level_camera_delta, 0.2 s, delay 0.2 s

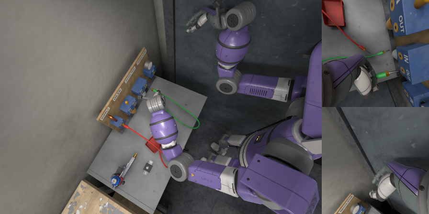R 72 533 551, -77 64 0, 14 17 97, 21, tips 15 29 124, 21 65 125, 4 65 125, -12 66 122. L -84 827 398, 11 36 93, 7 -93 35, 0, tips 18 -41 106, 18 -57 108, 7 -45 62, -10 -43 55. Base. Camera 971, -9 94 34, 100 9 0

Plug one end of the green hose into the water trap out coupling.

Rt500500500i500500500m500501500 L498501504500500500501t505472473i508534470m500501501r500501501 B500500500
